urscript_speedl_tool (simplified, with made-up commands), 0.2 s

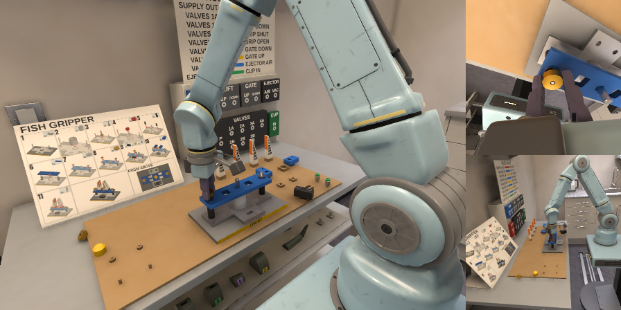R -80 303 513, 0 100 -1, 31 0 95, 23. Base. Camera 410, -2 37 93, 100 6 0

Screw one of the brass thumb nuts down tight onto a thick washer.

speedl(in_tool([0.029, 0.005, 0.005, -0.05, -0.02, 2.25]), a=5)
rq_move(192)
set_base([0.000, 0.000, 0.00])
